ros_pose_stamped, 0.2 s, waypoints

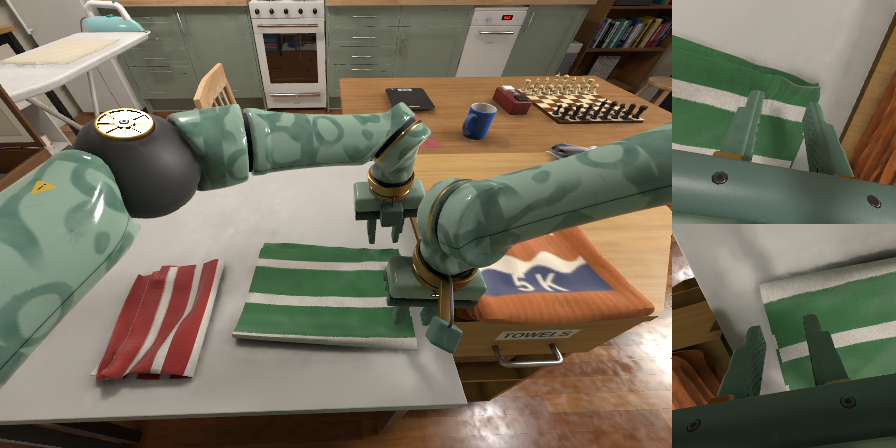R 409 -116 821, 1 5 -100, 0 100 5, 33. L 569 -91 823, 5 -5 -100, 3 -100 6, 34. Base. Head 0 46. Camera 220 0 1216, 70 0 -72, 0 -100 0
right_pose: {position: {x: 0.4087, y: -0.1156, z: 0.8205}, orientation: {x: 0.001, y: 1.000, z: 0.027, w: 0.004}}
right_gripper: {position: 0.0329}
left_pose: {position: {x: 0.5693, y: -0.0906, z: 0.8234}, orientation: {x: 0.999, y: 0.015, z: 0.024, w: 0.027}}
left_gripper: {position: 0.0338}
base: {forward: 0.0000, left: 0.0000, turn_left: 0.000}
head: {pan: 0.002, tilt: 0.800}

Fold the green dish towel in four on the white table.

right_pose: {position: {x: 0.4093, y: -0.1167, z: 0.8100}, orientation: {x: 0.002, y: 1.000, z: 0.027, w: 0.003}}
left_pose: {position: {x: 0.5690, y: -0.1010, z: 0.8127}, orientation: {x: 1.000, y: 0.010, z: 0.019, w: 0.014}}
base: {forward: 0.0000, left: 0.0001, turn_left: 0.000}
